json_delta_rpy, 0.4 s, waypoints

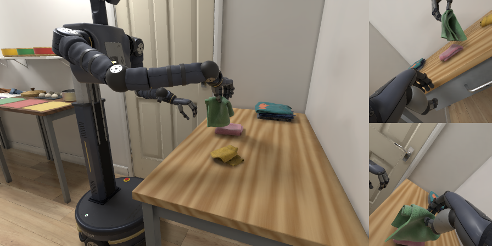R 660 12 977, 5 42 -91, 12 90 42, 9, tips 16 36 123, 21 60 125, 4 61 125, -13 55 122, -28 57 109. L 449 194 822, 46 4 -89, -88 -9 -46, 26, tips 15 -26 124, 21 -67 125, 4 -68 125, -12 -68 121, -27 -70 109. Base. Camera 849 -879 1172, -36 88 -32, 93 37 -2

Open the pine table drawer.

{"right": {"position": {"x": -0.3, "y": -0.2, "z": 0.4}, "grip": 0.00, "thumb": {"thumb_x": 0.1, "thumb_y": 5.2, "thumb_z": -1.7}, "index": {"index_x": -0.7, "index_y": -4.6, "index_z": -1.9}, "middle": {"middle_x": 0.3, "middle_y": -2.7, "middle_z": -1.3}, "ring": {"ring_x": 0.0, "ring_y": 0.5, "ring_z": -0.2}, "little": {"little_x": -0.1, "little_y": -0.1, "little_z": 0.0}}, "left": {"position": {"x": -5.0, "y": -124.9, "z": -69.5}, "rotation": {"roll": 2.7, "pitch": -24.2, "yaw": -10.5}, "thumb": {"thumb_x": 0.2, "thumb_y": -0.4, "thumb_z": 0.0}, "index": {"index_x": 0.0, "index_y": -0.1, "index_z": 0.0}, "middle": {"middle_x": 0.0, "middle_y": 0.3, "middle_z": 0.0}, "ring": {"ring_x": 0.0, "ring_y": 0.3, "ring_z": 0.0}, "little": {"little_x": 0.0, "little_y": -0.2, "little_z": 0.0}}, "base": {"forward": 0.1, "left": 0.0, "turn_left": 0.0}}
